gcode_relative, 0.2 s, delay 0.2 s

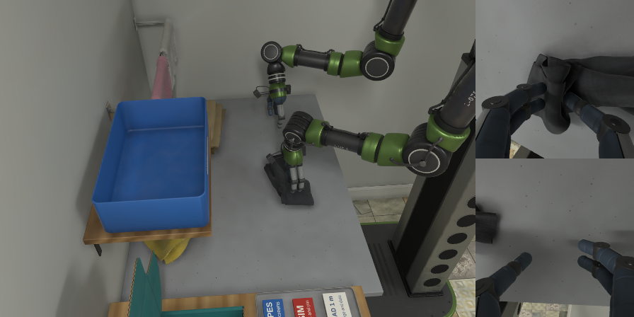R 433 -300 92, 0 0 -100, 17 -99 0, 60, tips 0 -39 145, 12 38 147, -12 37 146. L 409 -8 40, -5 31 -95, 16 -94 -31, 22, tips 0 20 146, 12 -19 147, -12 -19 146. Base. Camera 599 876 1001, -1 -73 -68, -100 4 -3

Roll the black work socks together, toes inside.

T1 G91 G1 X2.3 Y11.3 Z-2.0 A1.1 B0.0 C-1.0 S51.0
T1 M100 (thumb) 0.0 7.2 -0.9
T1 M100 (index) 0.0 -5.0 -0.3
T1 M100 (middle) 0.0 -5.4 -1.0
T2 G91 G1 X-0.5 Y2.4 Z-0.5 A0.5 B0.0 C0.0 S12.4
T2 M100 (thumb) 0.0 -7.3 -3.0
T2 M100 (index) 0.0 5.7 -2.0
T2 M100 (middle) 0.0 4.4 -1.2
